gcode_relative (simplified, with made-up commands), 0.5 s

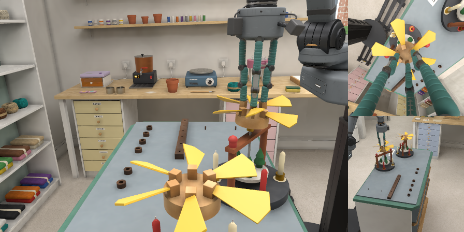R 401 337 1084, 1 0 -100, 17 99 1, 40. Base. Camera 526 959 1256, 11 -94 -33, -99 -10 -4

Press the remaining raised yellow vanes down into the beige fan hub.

G91 G1 X-0.2 Y0.6 Z-12.5 A0.0 B0.0 C0.0 S39.8
